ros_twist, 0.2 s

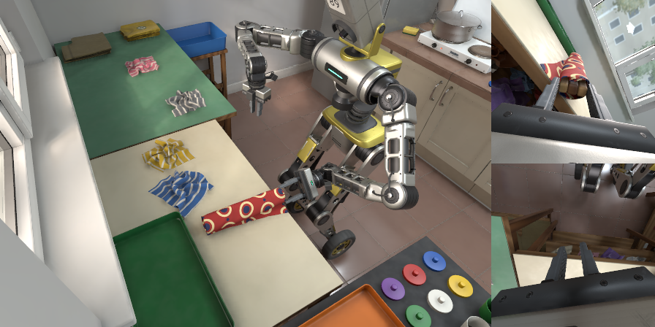R 319 -191 132, 0 1 -100, -35 94 1, 24. L 404 170 30, 100 2 0, 1 -68 73, 48. Base. Camera 868 727 919, -33 -61 -72, -88 48 0

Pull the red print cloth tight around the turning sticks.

right_twist: {linear: {x: 0.000, y: 0.000, z: 0.000}, angular: {x: 0.00, y: 0.00, z: 0.00}}
right_gripper: {position: 0.024}
left_twist: {linear: {x: -0.001, y: 0.013, z: 0.001}, angular: {x: -0.76, y: -0.03, z: 0.00}}
left_gripper: {position: 0.038}
cmd_vel: {linear: {x: 0.000, y: 0.000}, angular: {z: 0.00}}
